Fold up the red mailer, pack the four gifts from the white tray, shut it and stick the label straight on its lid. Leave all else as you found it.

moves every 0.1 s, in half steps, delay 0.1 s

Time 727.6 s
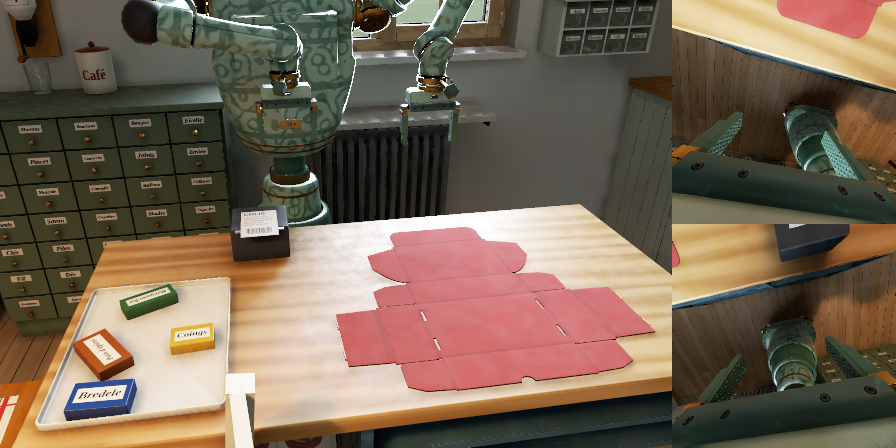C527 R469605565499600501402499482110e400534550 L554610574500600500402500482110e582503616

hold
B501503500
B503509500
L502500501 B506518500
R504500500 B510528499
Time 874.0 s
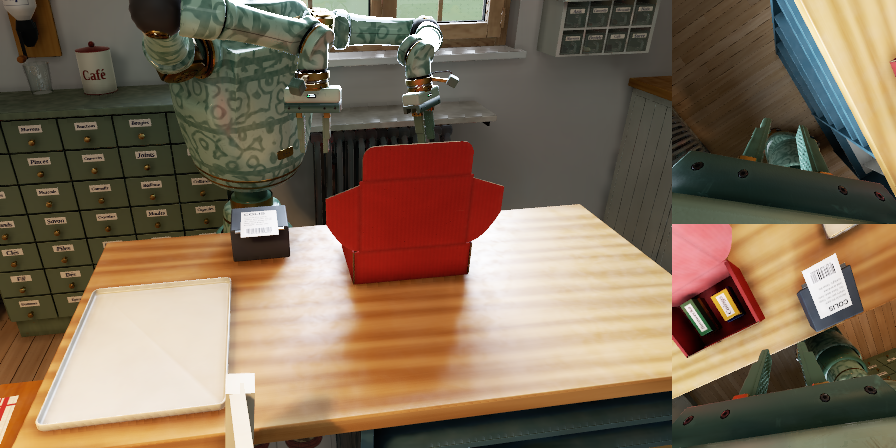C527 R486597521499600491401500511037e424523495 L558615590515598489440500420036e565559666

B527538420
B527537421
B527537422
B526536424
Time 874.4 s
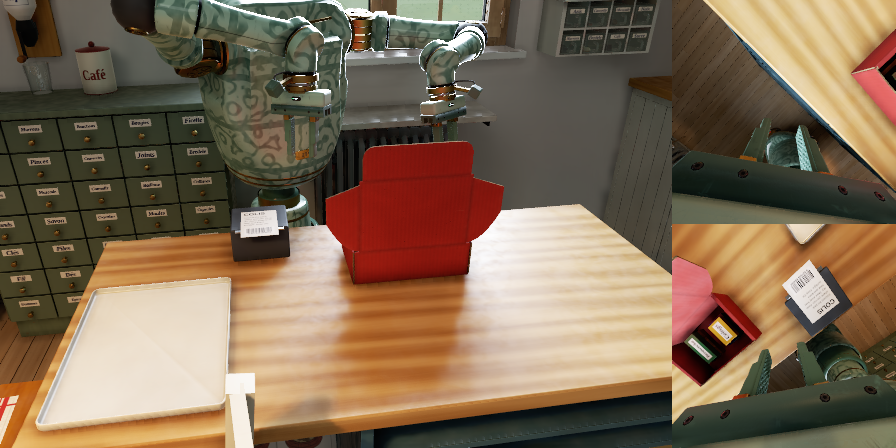C527 R480597516497600492406500535037e413523505 L567615565512598485422500437036e592559637

B525534426
B523532431
B521530436
B519528441
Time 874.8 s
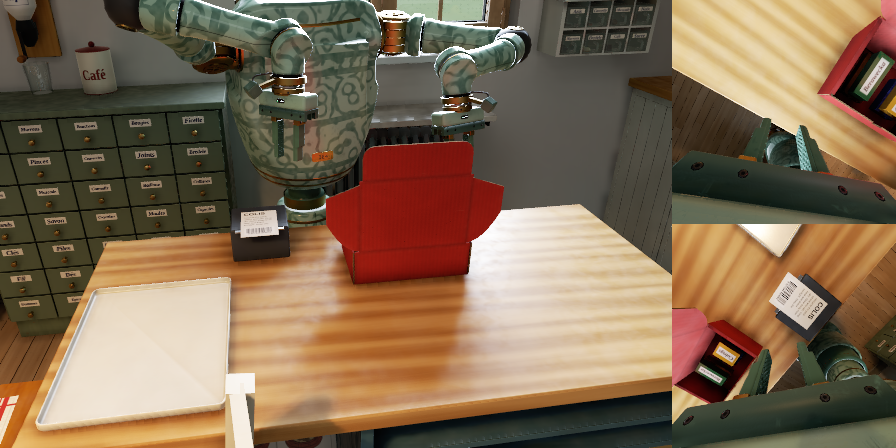C527 R472597512495600493418500557037e404523520 L568615538508598483409500459036e612559598

B517525448
B514521455
B512518462
B509514471
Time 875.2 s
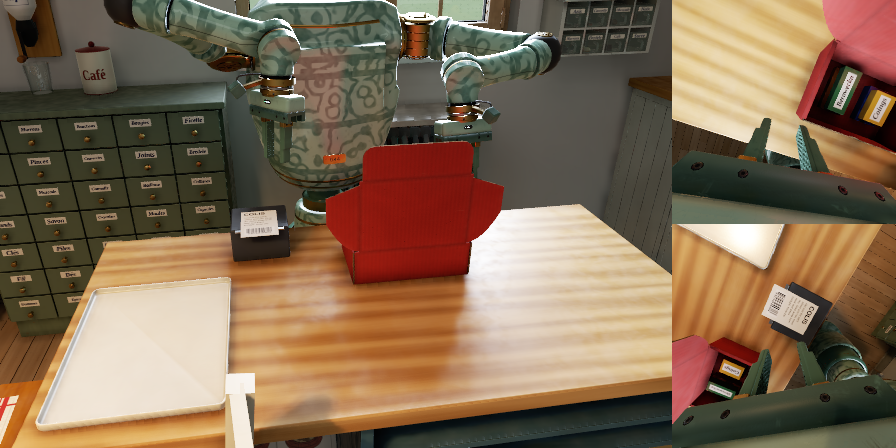C527 R467597511494600494427500568037e401523527 L567615523506598482404500472036e618559580

B507510479
B504507487
hold
hold
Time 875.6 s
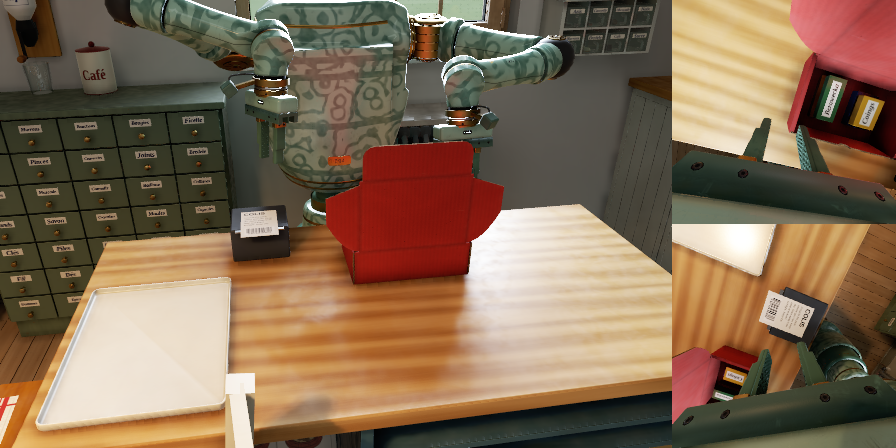C527 R465597510493600494432500573037e401523532 L565615515504598481402500479036e620559568

hold
hold
hold
hold
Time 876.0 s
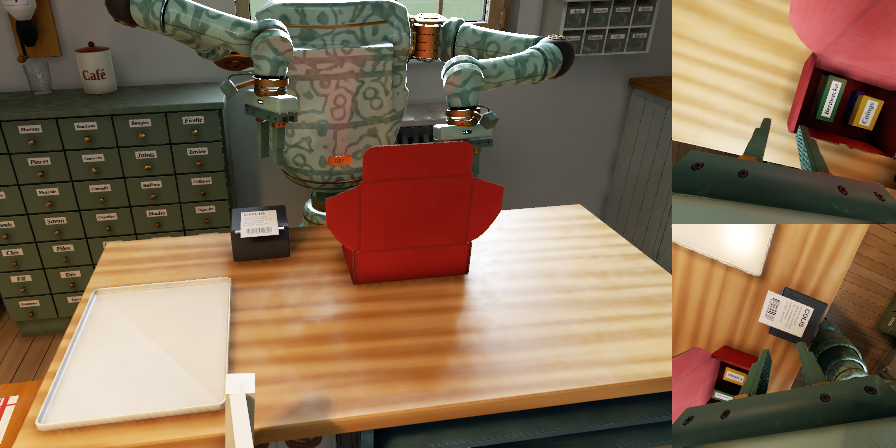C527 R465597511493600494432500573037e401523531 L565615515504598481402500479036e620559569

hold
R506498490498480499500 L502490492496512502500
R517498476495458497500 L506480483491526506500
R529496461492436498500 L509468470488542509500
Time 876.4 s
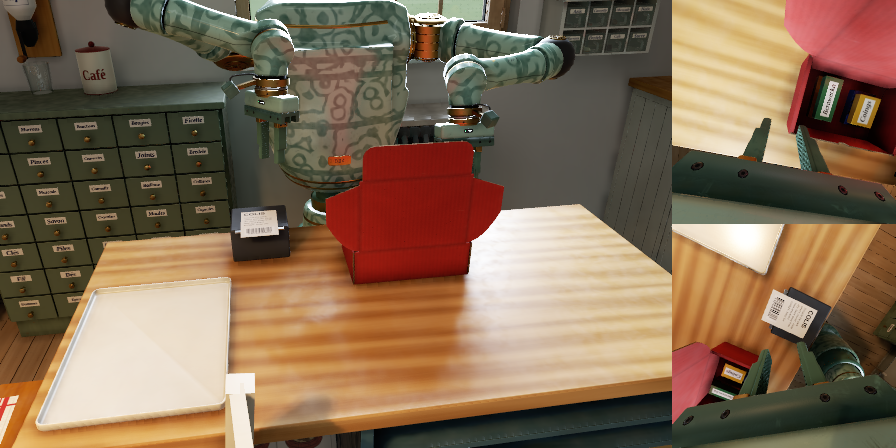C527 R466597509495600492424501565037e401524531 L565614514502598479401498485036e620559569

R535494451490416496500 L511458462484554511500
R540494447489408495500 L512456461483558513500
R540494447489406495500 L512456461483558513500
R539494449489406495500 L512458461481560512500
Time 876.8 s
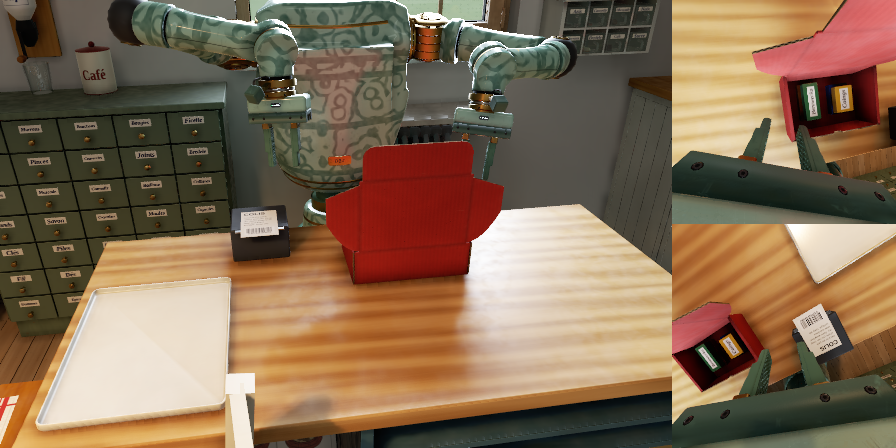C527 R474596498505599486400506507037e402531527 L568605506483594471404490526036e624560576

R540494450489406495500 L514460462480560513500
R539496451489406495500 L516468463483560513500
R538496453489404495500 L517476461481560512500
R539496456489404495500 L519488462480560513500
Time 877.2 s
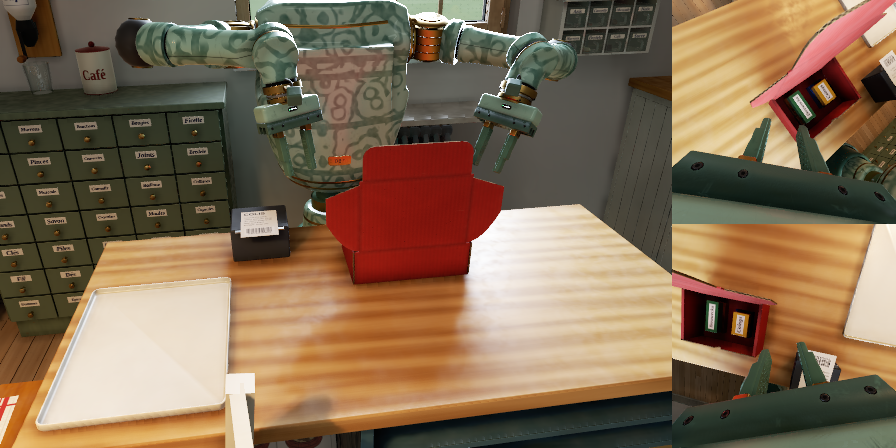C527 R484595486521597489427508432037e407544522 L572596496457586472431489571036e624563576

R537496459487406494500 L521498461481560512500
R536498461487406494500 L524506461481560512500
R535498463489410495500 L525510464483558513500
R528500470490428496500 L521510470485546509500
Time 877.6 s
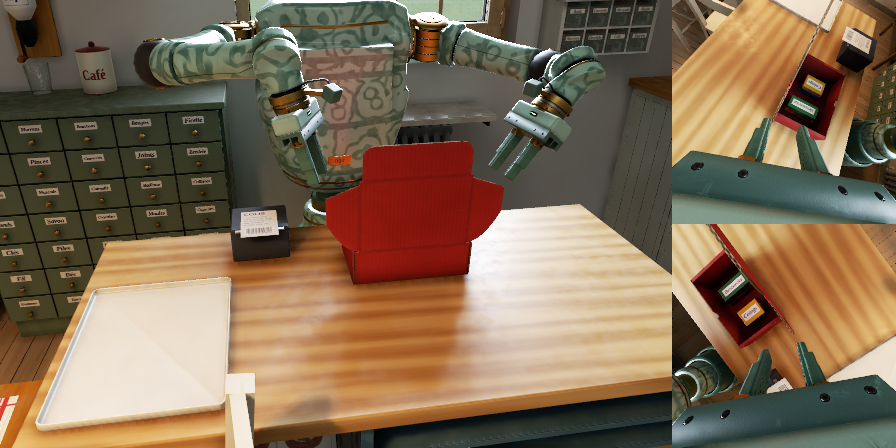C527 R491595478529596498482504402037e414550519 L577597489440578483465494594036e620567570

R519500481495448497500 L514508481490532505500
R509498494497472498500 L508502491494516501500
R501498498
hold
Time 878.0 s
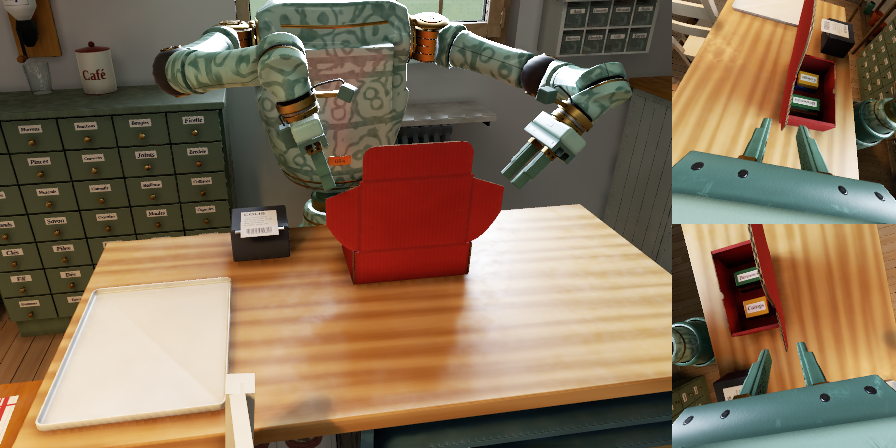C527 R495595474531595505515501401037e423553517 L579598485434574491486500599036e613568561

hold
hold
hold
R510522504500500500491 L482516503499500502492
R520544505500500500483 L463530503499500502484
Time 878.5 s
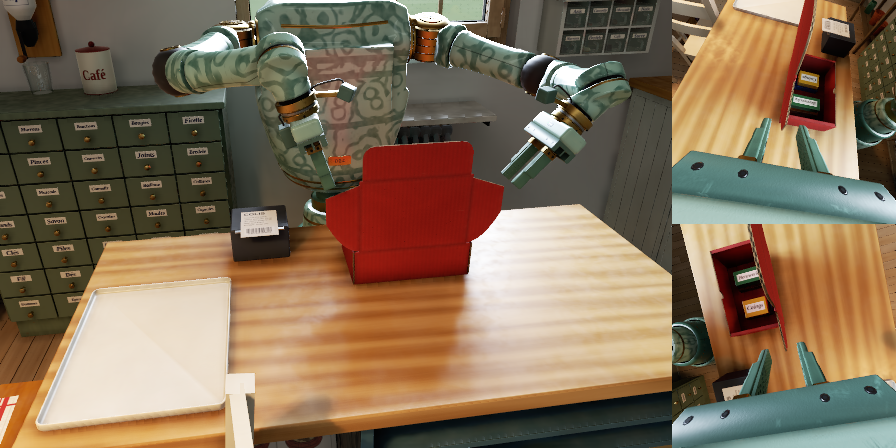C527 R495595474531595505515500401037e423553517 L579598485434574490485500599036e613568561

R518544504 L465530500
R511530502500500500480 L477522500500500500480
R505514503 L487510502
R501506506500504500500 L492504505498496499500
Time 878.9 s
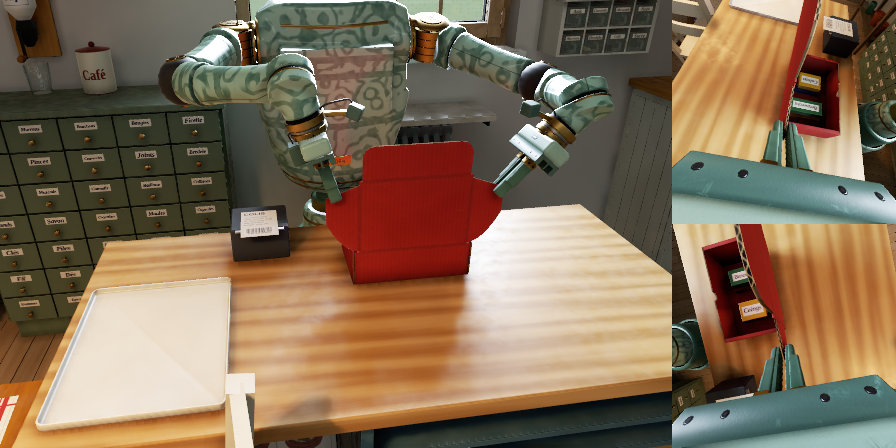C527 R498603474531595505515500401002e425558517 L573604485433574490485500599002e612572562

R503506511498524499500 L491506511498478499500
R503506518496546500500 L487506520497454501500
R506508532495568497500 L481508531494432501500
R510508537493584496500 L477510537492420502500
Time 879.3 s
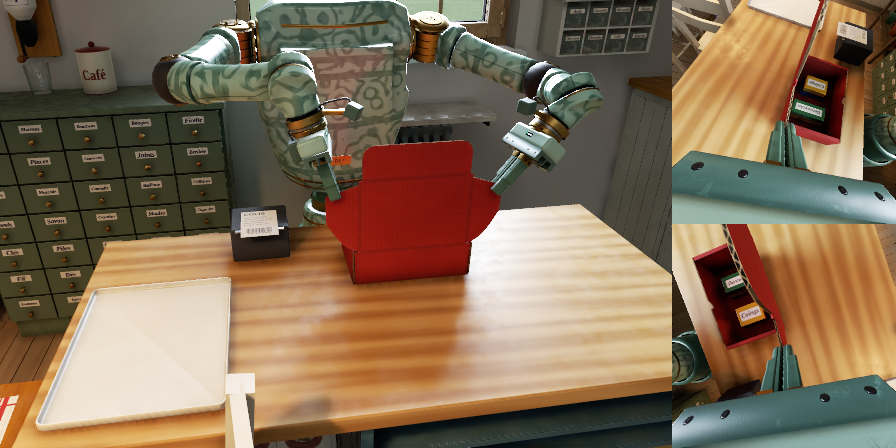C527 R498603477531595497497498400002e420557517 L573604487437574476466502594002e618573570

R513510536493582493500 L471510536491422504500
R516510531494576491500 L469512531492428505500
R518510528495572490500 L466512524491432506500e501522517
R522512525491572488500 L463512522488432509500e478564498
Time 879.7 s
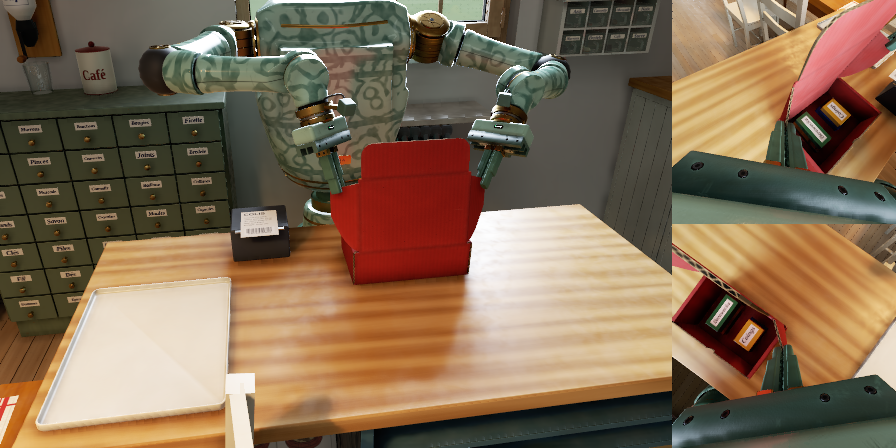C527 R500604485524592470435493425002e417551518 L567606495467569436415507552002e627575588

R522512525490574486500 L462512519486430510500e450602478
R524514526487574483500 L463512515483426513500e426616464
R525516527483574478500 L464514513474426515500e405620460
R519524530475558480500 L471520517466442514500e419600490
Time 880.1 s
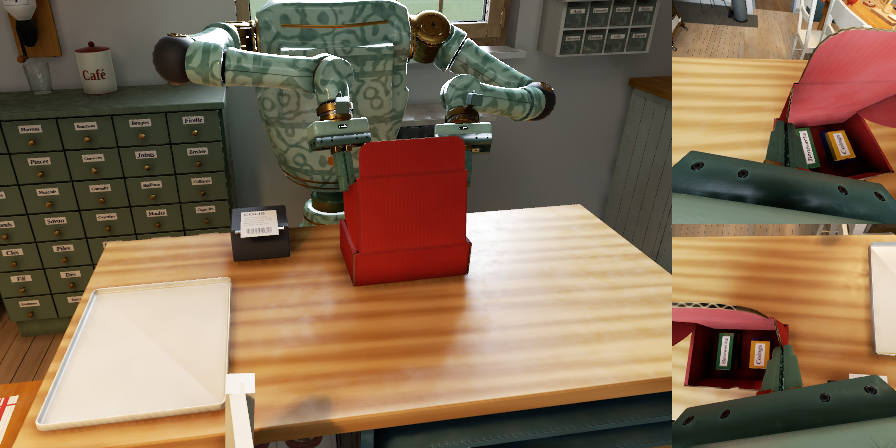C527 R504606490513587452406495467002e425547517 L561608499499561420400504504002e618592585

R510532534464532482500 L480526525457466509500e454566528
R501536536457514485500 L488532528454484502500e487536548
R497538531457504490500 L491532525454496498500e504516547
R499532525465502492500e529558499 L494528522464500497500
